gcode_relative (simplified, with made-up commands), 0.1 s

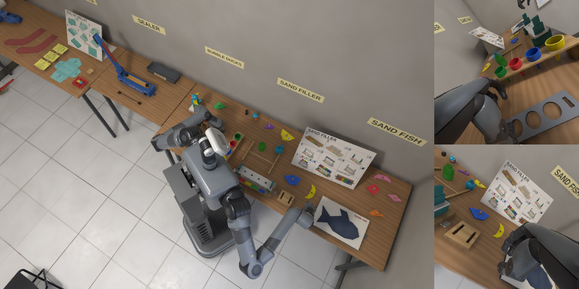R 433 -357 151, -1 0 -100, 92 39 -1, 22, tips 17 27 123, 25 66 125, 6 66 125, -13 40 67. L 303 414 75, 0 -1 -100, -74 67 -1, 31, tips 17 -14 109, 27 -79 110, 6 -43 75, -13 -40 67. Base. Camera -134 -493 1798, 20 42 -89, 86 -50 -5

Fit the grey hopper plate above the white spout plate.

T2 G91 G1 X-0.3 Y0.1 Z-4.6 A0.0 B0.0 C0.0 S30.9
